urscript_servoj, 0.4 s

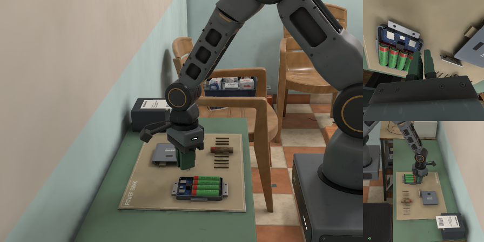R joints 19 32 117 0 31 -53, 442 -129 56, 0 0 -100, 56 -83 0, 7. Torso joints 521. Base. Camera 332 907 620, 10 -91 -40, -99 -10 -4
servoj([0.3279, 0.5564, 2.0343, 0.0063, 0.5479, -0.9263])
rq_move(235)
set_torso([0.521])
set_base([0.000, 0.000, 0.0000])

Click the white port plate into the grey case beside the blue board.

servoj([0.4753, 0.6087, 1.9425, -0.0003, 0.5917, -1.7923])
rq_move(231)
set_base([0.000, 0.000, 0.0001])
